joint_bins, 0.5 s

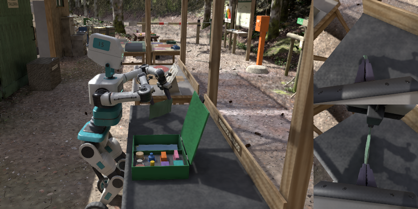R joints 97 5 -78 108 -100 86 -124, 372 121 155, 27 31 -91, 74 -67 -1, 2. L joints 105 44 -92 108 -103 104 -73, 504 270 154, 30 34 -89, 74 -67 -1, 2. Torso joints 273. Base. Camera 574 -2058 903, -7 94 -33, 100 8 1

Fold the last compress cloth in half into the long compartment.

128 128 128 128 128 128 128 4 128 128 128 128 128 128 128 0 128 128 128 128
